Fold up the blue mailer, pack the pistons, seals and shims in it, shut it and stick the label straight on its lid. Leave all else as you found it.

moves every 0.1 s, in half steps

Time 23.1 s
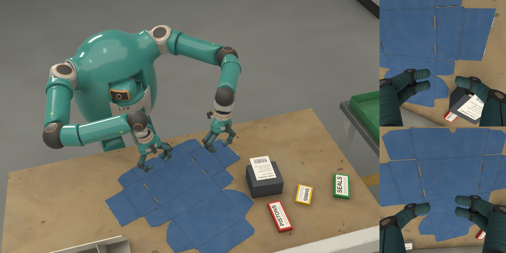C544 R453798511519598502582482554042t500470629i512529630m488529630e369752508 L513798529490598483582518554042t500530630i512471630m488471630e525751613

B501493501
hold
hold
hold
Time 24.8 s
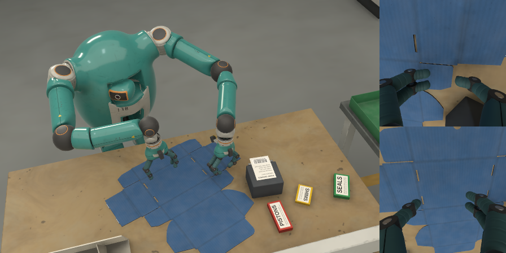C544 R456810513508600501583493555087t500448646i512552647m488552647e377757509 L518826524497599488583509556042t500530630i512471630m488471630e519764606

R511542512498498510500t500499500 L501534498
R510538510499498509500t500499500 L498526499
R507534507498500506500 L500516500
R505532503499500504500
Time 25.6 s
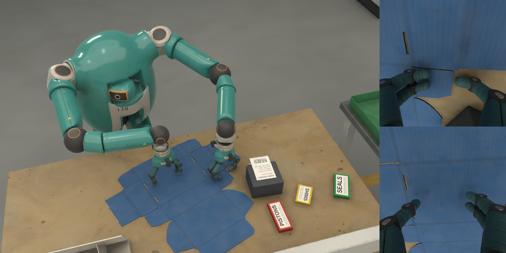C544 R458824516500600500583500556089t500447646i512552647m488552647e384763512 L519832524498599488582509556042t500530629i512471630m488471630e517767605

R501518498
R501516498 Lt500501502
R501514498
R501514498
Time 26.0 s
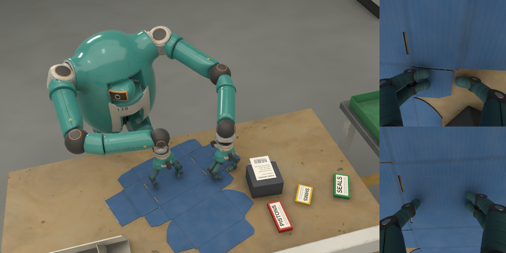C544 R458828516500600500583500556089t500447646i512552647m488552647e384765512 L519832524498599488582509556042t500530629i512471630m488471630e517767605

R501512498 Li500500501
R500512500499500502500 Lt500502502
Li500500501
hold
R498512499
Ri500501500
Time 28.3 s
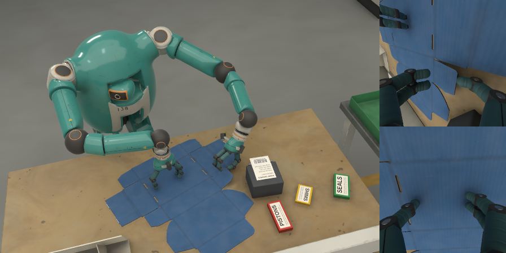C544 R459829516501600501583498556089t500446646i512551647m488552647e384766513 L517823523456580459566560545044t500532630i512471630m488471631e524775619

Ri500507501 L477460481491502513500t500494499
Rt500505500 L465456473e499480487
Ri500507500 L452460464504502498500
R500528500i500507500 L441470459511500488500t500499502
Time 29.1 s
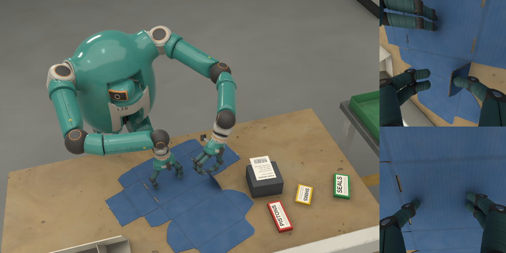C544 R458829516501600501583498556088t500447645i512552646m488552647e384766513 L498814510467588467573546550040t500528630i512471630m488471631e517766604

L452548464517500475500t500503501
L460556470517500475500
L472558478515500479500t500502500
L481546485511500484500
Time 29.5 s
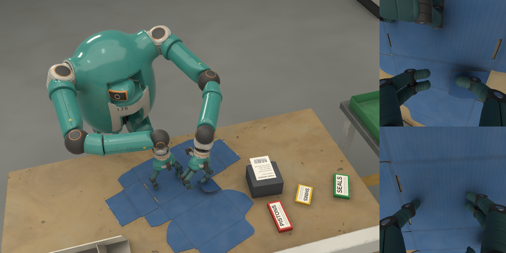C544 R458829516501600501583498556088t500447645i512552646m488552647e384766513 L489825504483596478580526554043t500531631i512471630m488471631e504765591

Rt500503501 L491504489t500501499
Ri500507501 L495456489499496504500t500500499
L492420480492488526500e515468503
L489404478489480541500t500499499
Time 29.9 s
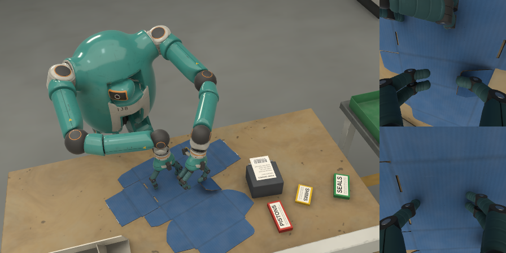C544 R459829516501600501583499556088t500447646i512552647m488552647e384766513 L486818502480595477576530557043t500531630i512471631m488471631e502762589

L498416510489480541500
L511440554491484530500t500499500
Ri500507500 L530474589499492509500
L538502610506502492500
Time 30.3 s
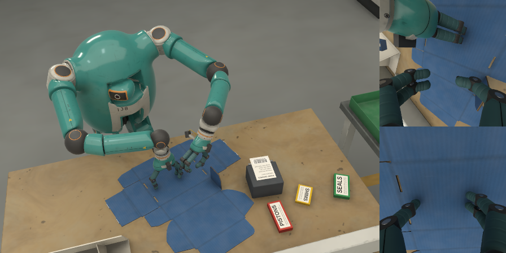C544 R459829516501600501583499556088t500447646i512552647m488552647e384766513 L488804511465588469562547563042t500531629i512471631m488471631e517761603

L541518616508508481500e562490590
L542526617510510475500
L540530618513510475500
L535534617513510475500
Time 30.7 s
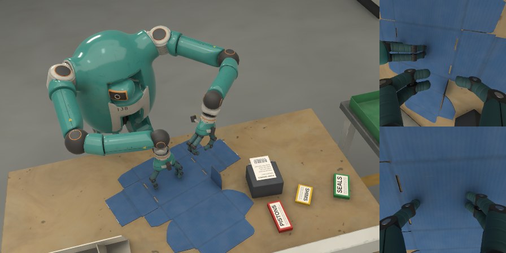C544 R459829516501600501583499556088t500447646i512552647m488552647e384766513 L496808537479595476572532562042t500530630i512471631m488471631e528759622

Ri500508500 L526538613513510475500
L512544608512510476500
Rm500501500 L489550585510508482500
L469552559508508489500
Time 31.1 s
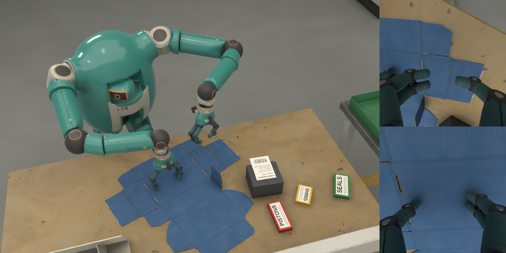C544 R459829516501600501583499556088t500447646i512552646m488552647e384766513 L498817560494599484580514559042t500530630i512471631m488471631e533758637

L464552534507506493500
L469550517505504496500e497518491
L479544510
L489536505
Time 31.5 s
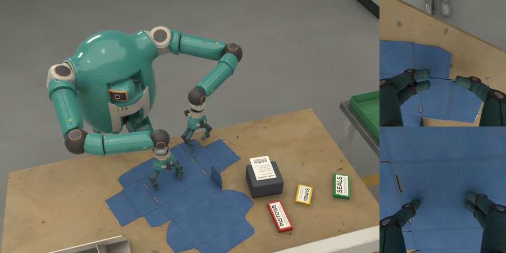C544 R458829516501600501583499556088t500447646i512552646m488552647e384766513 L491827566498599488582509556042t500530630i512471631m488471631e532762636

L494522501
hold
L502502497
L504502498
hold
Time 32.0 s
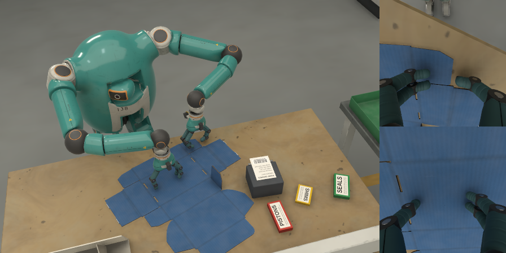C544 R458829516501600501583499556088t500447646i512552646m488552647e384766513 L490830566497599488582509556042t500530630i512471631m488471631e532764635

hold
L504502498
Rt500502501 L505504496
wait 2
Rt500502500i500508501
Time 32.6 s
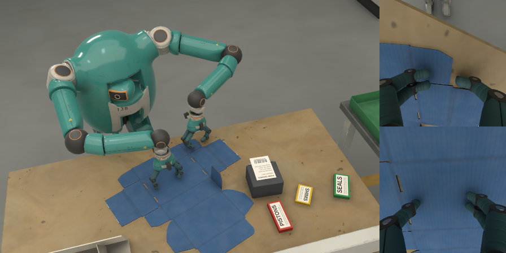C544 R459829516501600500583499556088t500447646i512552646m488552647e384766513 L491830566497599488582509556042t500530630i512471631m488471631e532764635

hold
L501508498
L501516498
Ri500509500 L501518498
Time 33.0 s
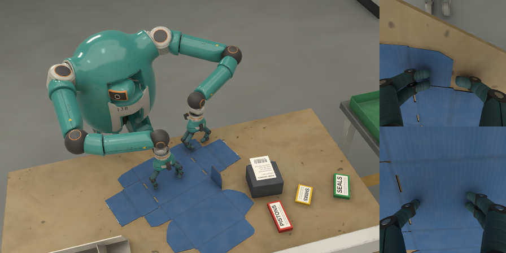C544 R459829516501600501583498556088t500447645i512552647m488553647e384766513 L491832566497599488582509556042t500530629i512471630m488471631e532765635

hold
hold
L492508494
L484508489
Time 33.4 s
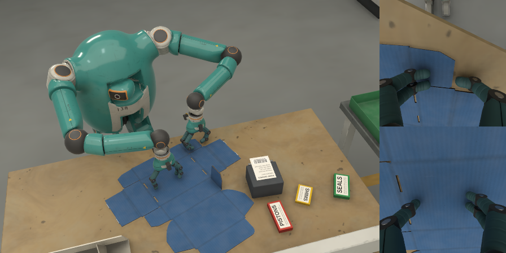C544 R459829516501600501583498556088t500447645i512552647m488553647e384766513 L489832566498599488582509556042t500530629i512471630m488471631e532765635

L485506490
L493506493i500499501
L496502495493502510500t500499501
L498498496486502520500t500498501
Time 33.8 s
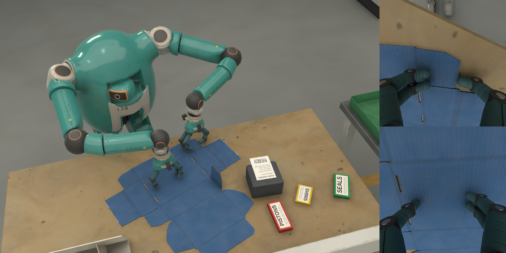C544 R459829516501600501583498556088t500447645i512552647m488553647e384766513 L488831565494599485582514556045t500533629i512471631m488471631e532766634

L500494497483500527500t500497501
L501492498482500529500t500496501
L501492498482500529500t500495500
L500492497483500525500t500494500
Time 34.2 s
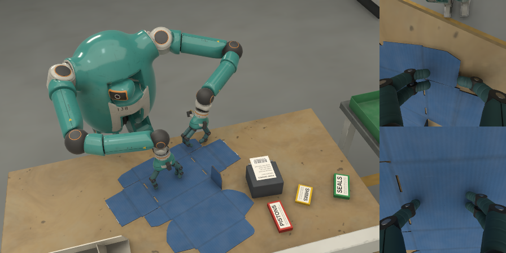C544 R459829516501600501583498556089t500447645i512552647m488553647e384766513 L488829565476593473577535553045t500533631i512471631m488471631e534765646

L498496496490500515500t500494499
Ri500510500 Lt500493499
Lt500493498
L496504495498500503500
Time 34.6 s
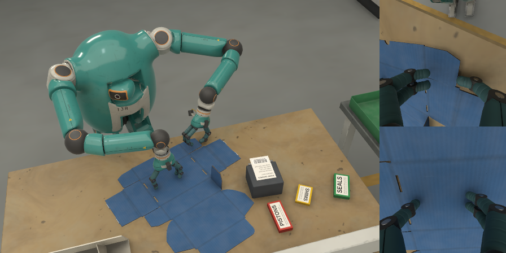C544 R459829516501600501583498556089t500447645i512552647m488553647e384766513 L488828565473592471576539552045t500533631i512471631m488471631e534765649

Lt500492498
Lt500492498
L495502494498500506500t500492498
L495496494492500514500t500492497
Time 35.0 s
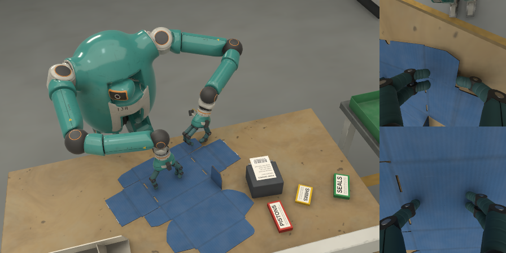C544 R459829516501600501583498556089t500447645i512552647m488553647e384766513 L489828565471591470575541552044t500532630i512471631m488471631e534765650

L496490495488502521500
L495486497483502525500
L495482494482500526500
L491476491483500525500
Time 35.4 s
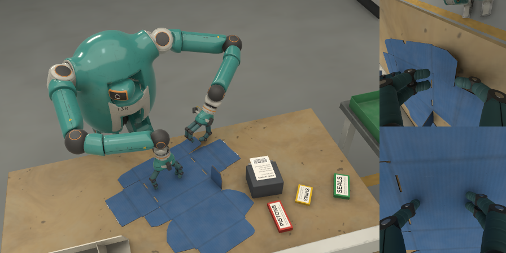C544 R459829516501600501582498557089t500446645i512552647m488553647e384766513 L489824565457581460567558546041t500529628i512471631m488471631e534765658

L486470488485500521500
L478464482e501494498
Ri500511499 L467462474t500497502e503488478
L454464465504500498500t500500503
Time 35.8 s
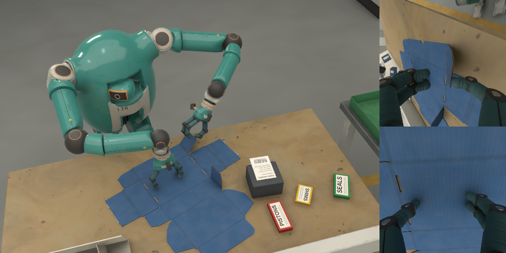C544 R459829516501600501582499557089t500447645i512552646m488553647e384766513 L484815562452576456563564543035t500523626i512471631m488471631e534763659

L443470460510500490500t500502505
Rt500502501m500499500 L438488457514500480500t500505505
L434506454517500475500t500507505
L437520454518500474500t500507503
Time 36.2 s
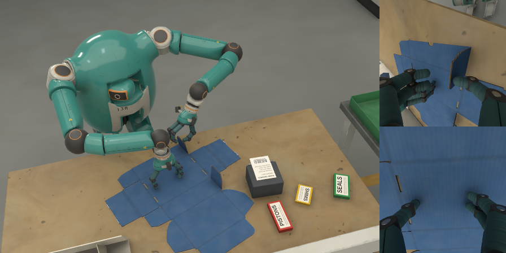C544 R459829516501600500583499556090t500447646i512554646m488553646e384766513 L471814553464587466572549549040t500528630i512471631m488471631e533763639

Ri500509500 L445532457517500473500
Ri500508500 L452548464516500474500t500503501
L460558470517500475500t500502500
L472558478515500479500
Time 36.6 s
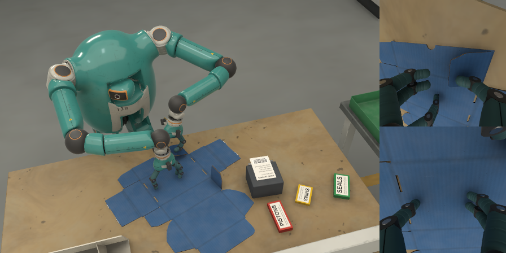C544 R459829516501600500583499556090t500447646i512554646m488553646e384766513 L461824546482596477580528554044t500531631i512471631m488471631e524766616

L480546486511500481500t500501499
Ri500507500m500498500 L483504496508504486500
Ri500507501 L478460504506510485500
L455436515506520470500t500499500
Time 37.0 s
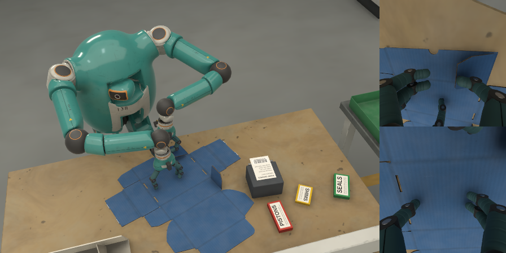C544 R459829516501600500583499556089t500446646i512554646m488552646e384766513 L457824546492598483584516552044t500532630i512471631m488471631e518764605

Ri500506501 L428430526506532456500
Rt500503500m500500501 L416438529509538448500t500499499
Rm500501500 L423450529511538446500t500499499e381412402
L470458525508528454500e412406441
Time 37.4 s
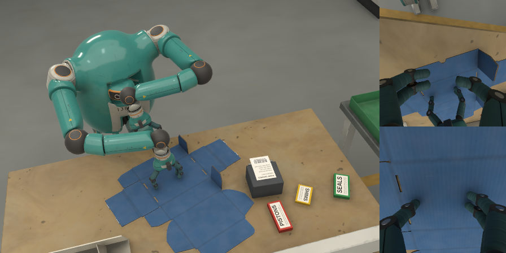C544 R459829516501600501583499556089t500447645i512554647m488552647e384766513 L440809553528595486594476526043t500531629i512471631m488471631e498748585

L529466518501516467500e469414488
Ri500505501e503504502 L583482504497498491500e542440537
Ri500504500 L616498491494482513500e596478572
L629508483491474523500e616510596
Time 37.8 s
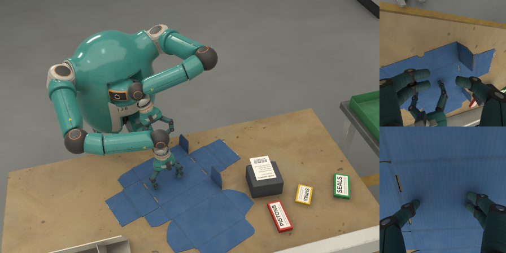C544 R459829516501600501582498557089t500447645i512554647m488552646e384765512 L455805554534593484591472529043t500531629i512471631m488471631e503735590

L630514481491474528500e611534607
Ri500504501 L627514482491474528500
Rt500503501 L628522487492474526500
L627524489493478524500
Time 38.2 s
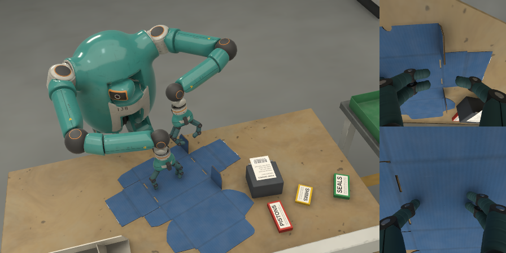C544 R459829516501600501582499557089t500446645i512553646m488552646e384765513 L483808551518597483587493548043t500531629i512471631m488471631e524741613

Ri500503501 L625528495496480524500
L620538503498484520500
L612546510502490518500
L592552518505498513500
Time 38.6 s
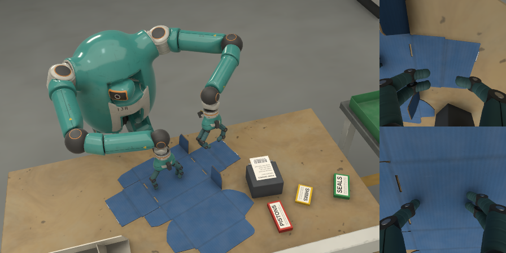C544 R459829516501600501582499557090t500446646i512553646m488552646e384765513 L511817553503599483581508558043t500531629i512471631m488471631e532747630

Ri500503501 L572554523506502509500
Rt500504501 L552550519505504506500e505514518
L537546514505504503500
Ri500502501 L524540507
